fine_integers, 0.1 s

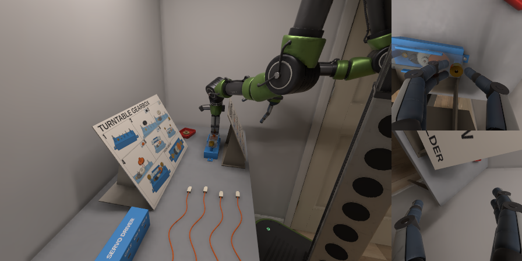R 357 -146 172, 68 19 -71, 68 18 71, 126, tips 0 -75 146, 12 74 147, -12 74 147. L 468 41 81, -1 1 -100, 55 -83 -1, 28, tips 0 23 145, 12 -22 147, -12 -22 146. Base. Camera -22 749 443, 61 -69 -39, -75 -66 1
35688,-14627,17169,15476,20160,8371,12610,0,-7490,14557,1151,7365,14673,-1152,7365,14673,46754,4053,8116,-29970,-9065,192,2828,0,2313,14520,1151,-2243,14666,-1151,-2206,14621,0,0,0

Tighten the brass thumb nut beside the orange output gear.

35698,-14638,17168,15473,20156,8371,12610,0,-7483,14560,1151,7360,14675,-1152,7360,14675,46907,4033,8165,-28111,-14035,-32,2856,0,2308,14505,1152,-2262,14660,-1151,-2180,14633,6,-13,0
